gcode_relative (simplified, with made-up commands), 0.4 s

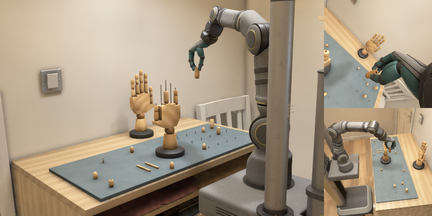R 473 -135 318, 0 0 -100, 100 0 0, 10, tips 13 26 104, 21 48 105, 5 50 105. Base. Camera -518 925 474, 73 -65 -21, -67 -75 -3

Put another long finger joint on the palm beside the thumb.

G91 G1 X-5.9 Y88.0 Z29.6 A0.0 B0.4 C7.0 S0.0
M100 (thumb) 1.1 -0.1 1.0
M100 (middle) 0.5 -1.2 -0.2
